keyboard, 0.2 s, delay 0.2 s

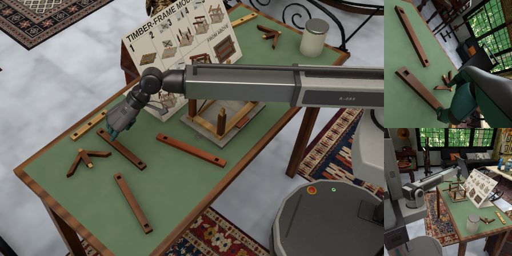R -233 1096 865, -24 95 21, -68 -1 -73, 30, tips 15 14 122, 15 81 123, 6 36 86, -8 31 78, -18 32 70. Base. Camera 1188, 0 78 63, 100 0 0

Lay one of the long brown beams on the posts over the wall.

> a1 f3 s1
